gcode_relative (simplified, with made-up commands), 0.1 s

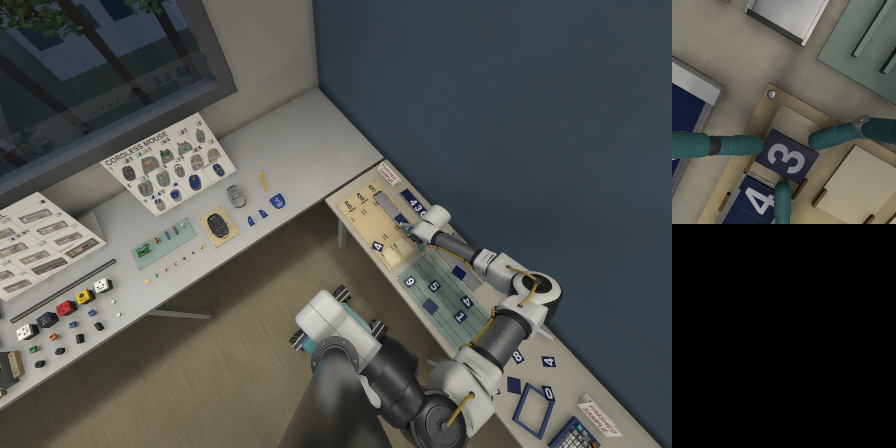R 543 45 -14, 9 5 -100, -98 20 -8, 45, tips 0 -26 166, 27 14 167, -26 13 167. Base. Camera 21 35 1145, 26 25 -93, 69 -72 0

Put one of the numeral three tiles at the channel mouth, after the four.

G91 G1 X2.8 Y0.0 Z0.7 A1.7 B-0.9 C0.0 S45.7
M100 (thumb) 0.0 -2.0 1.0
M100 (index) -1.7 -0.5 -0.3
